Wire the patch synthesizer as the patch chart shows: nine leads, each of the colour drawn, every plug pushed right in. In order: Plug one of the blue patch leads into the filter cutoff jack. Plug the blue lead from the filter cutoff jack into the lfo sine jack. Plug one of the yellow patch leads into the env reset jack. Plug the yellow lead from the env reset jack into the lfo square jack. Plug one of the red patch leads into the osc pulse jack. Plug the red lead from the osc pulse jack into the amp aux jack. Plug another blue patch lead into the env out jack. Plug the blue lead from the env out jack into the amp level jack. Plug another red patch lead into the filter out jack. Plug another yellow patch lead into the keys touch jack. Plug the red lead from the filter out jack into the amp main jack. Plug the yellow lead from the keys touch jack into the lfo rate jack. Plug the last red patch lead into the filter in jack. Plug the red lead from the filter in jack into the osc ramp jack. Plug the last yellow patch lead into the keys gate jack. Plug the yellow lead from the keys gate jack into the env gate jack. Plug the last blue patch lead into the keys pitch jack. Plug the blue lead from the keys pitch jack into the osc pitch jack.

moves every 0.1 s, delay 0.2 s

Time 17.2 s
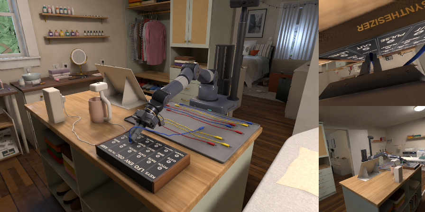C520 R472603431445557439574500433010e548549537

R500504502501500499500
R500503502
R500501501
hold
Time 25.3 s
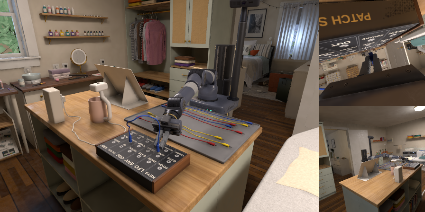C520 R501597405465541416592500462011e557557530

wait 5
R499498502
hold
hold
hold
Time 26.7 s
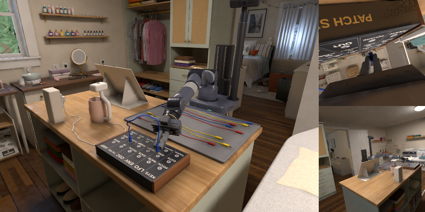C520 R500598405465540415592499462011e556557530

R500504502
R500504502
R500505502
R500507503501500499500
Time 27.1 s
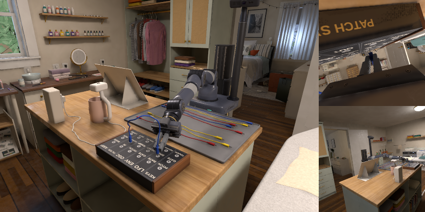C520 R500600405465539415592499462011e556558530

R500507503
R500509503502500499500
R500508503
R500509503
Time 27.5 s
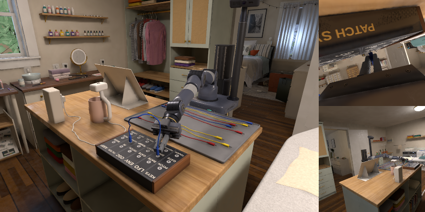C520 R500601405466539415592499462011e556559530

R500511504503500499500
R500513504
R500515504
R500515504
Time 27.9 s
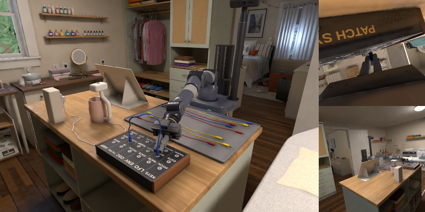C520 R500602405465539415592499462011e556560530

hold
R500510504
R500509503
R500507503
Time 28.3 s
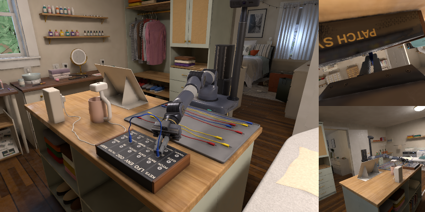C520 R500603405465539415592499462011e556560530

R500505503502500499500
R500503503501500500500
R500502503
R499501502
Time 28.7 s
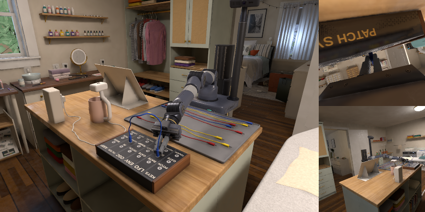C520 R500603405465540415592499462011e556560530

hold
hold
hold
R500499501500500500500
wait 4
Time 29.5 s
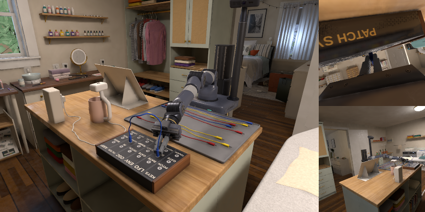C520 R500603405465540415593499462011e556560530

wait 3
R500499501500500500512
R500499502
hold
R500499502
R501498504501500499500
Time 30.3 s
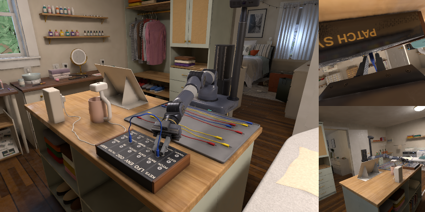C520 R500603405466541415593499462023e556560530

R504494511506500497500
R508487522512500495500
R515481536518500493500
R522477547519499492500
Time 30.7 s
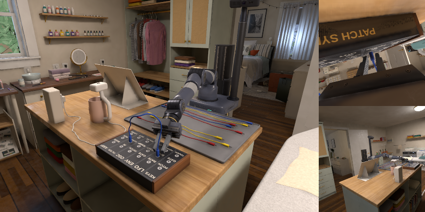C520 R502601410467549419593499462023e557551531

R531476549514499495500
R539478548510497500500
R546480546515492504500
R541484547521487506500
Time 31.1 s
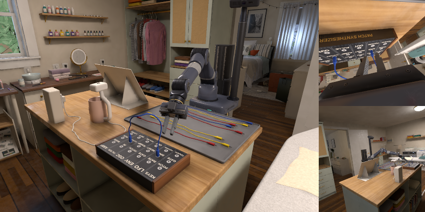C520 R515591429472567431593501464023e564522543

R522491556525484508500
R500498564526483508500
R484502567526483507500
R477504566524484506500
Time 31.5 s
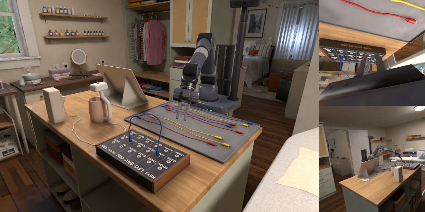C520 R524587452477584451597520489023e570507554

R475505566524484505500
R474505566524484505500
R471507565524484505500
R468508564525484505500
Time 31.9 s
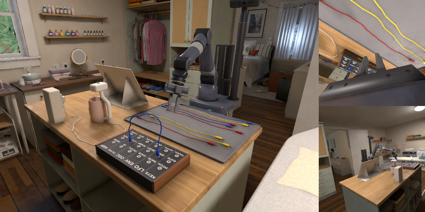C520 R514589480478595477594527521023e567501562

R466511563525483505500
R465512561525483505500
R464513561525484504500
R465516558525485504500
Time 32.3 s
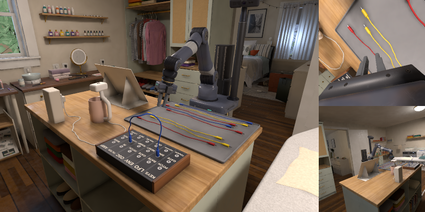C520 R500593507473596506583520552023e562501566

R472525550524486504500
R480532538521488503500
R488532524512493502500
R495526513505497501500
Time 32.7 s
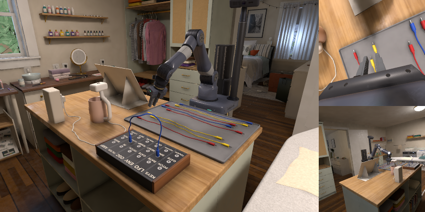C520 R488603528465588531570502571023e555505565

R499513505
hold
hold
R501500501
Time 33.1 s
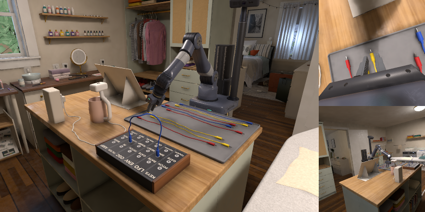C520 R487610531464587534568500573023e553508563

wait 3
R501503502500499500500
R502507502
R502508502
R501507501
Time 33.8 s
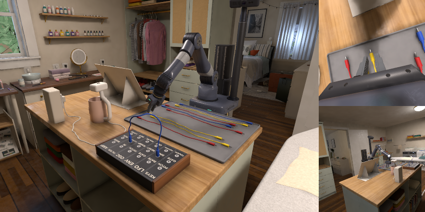C520 R487612531463587534567500574023e553508562

R500506501
R500504501
R500502501
hold
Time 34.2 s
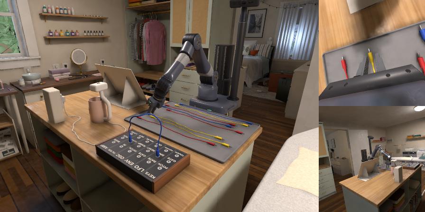C520 R487615531463587534567500574023e552510561

hold
hold
hold
R500501501499499500477
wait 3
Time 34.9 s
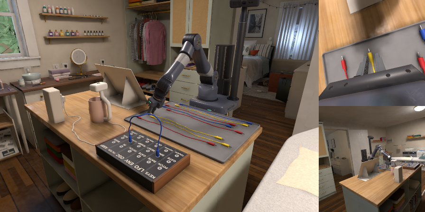C520 R488615532463587533567500574014e552509562

R500498500
R500486497499501500500
R502470491495504500500
R508460480487509499500
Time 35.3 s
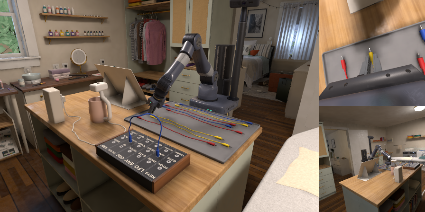C520 R488614531463587533567500574011e553509562

R514460468479514497500
R521470455475517497500
R526483446475517497500
R529490440476517497500
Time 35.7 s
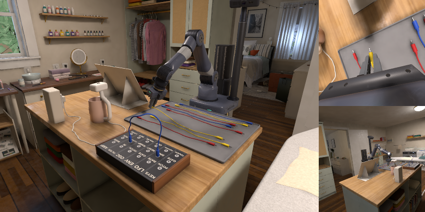C520 R491598520469593518578514561011e558502567

R529492439476516497500
R529493440476516497500
R529493441476516497500
R528494441477516497500
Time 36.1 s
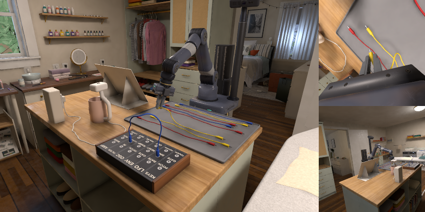C520 R504594494474596491591528532011e563502563

R528494440476516496500
R528494440476516496500
R528493441477516497500
R528494442478515497500
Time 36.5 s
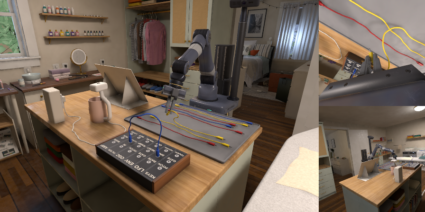C520 R516591468473590465596528499011e568505557

R526494442477515497500
R518496444476516497500
R506499447476516496500
R483505456477515496500
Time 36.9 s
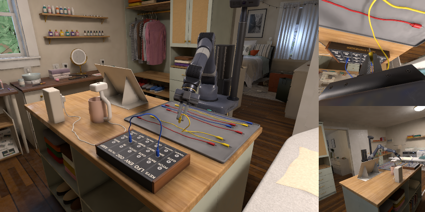C520 R527589443466576445593518469011e573511548

R460510467481512497500
R447512476488507499500
R443511479494503501500
R445509480495501502500
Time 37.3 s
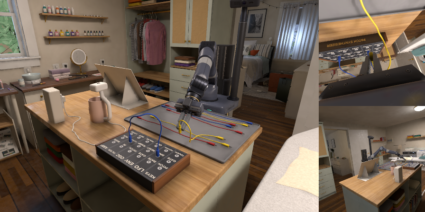C520 R517592425458560432585501448011e567526538

R450508482494500504500
R462506487494500505500
R474505491495500504500
R486502496
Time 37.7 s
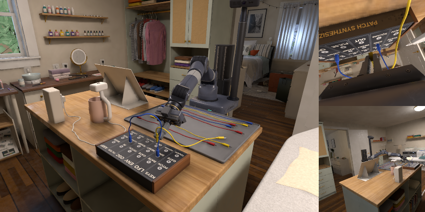C520 R496596416455553428584499446011e557547533

R495501500
hold
hold
hold
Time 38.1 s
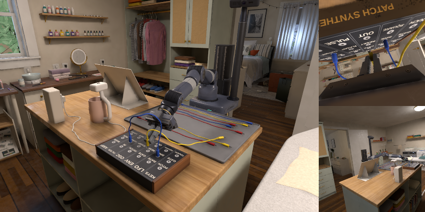C520 R491597414454550427584500446011e555552532

hold
hold
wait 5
R500500501
R500502501499500500500
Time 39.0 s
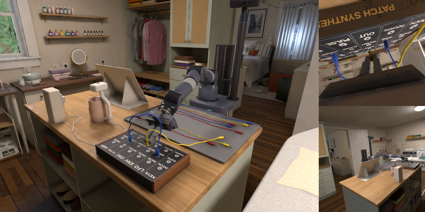C520 R491597414453550427584500446011e555552532

R501504501
R500504501499500500500
R500504501
R500504502
